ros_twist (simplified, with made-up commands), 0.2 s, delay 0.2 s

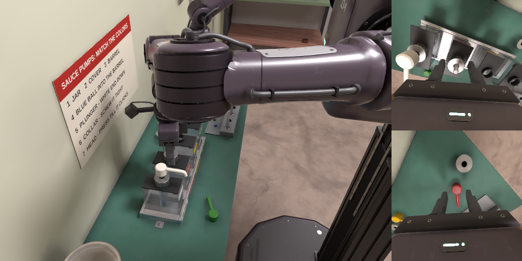R 495 -385 796, 0 1 -100, -70 -71 -1, 41. L 472 85 868, 0 0 -100, 24 -97 0, 51. Base. Camera 285 657 1434, 16 -76 -63, -98 -21 0

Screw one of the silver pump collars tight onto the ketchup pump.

right_twist: {linear: {x: 0.000, y: 0.000, z: 0.000}, angular: {x: 0.00, y: 0.00, z: 0.00}}
right_gripper: {position: 0.041}
left_twist: {linear: {x: -0.001, y: 0.002, z: -0.003}, angular: {x: 0.00, y: -0.01, z: 2.06}}
left_gripper: {position: 0.051}
cmd_vel: {linear: {x: 0.000, y: 0.000}, angular: {z: 0.00}}
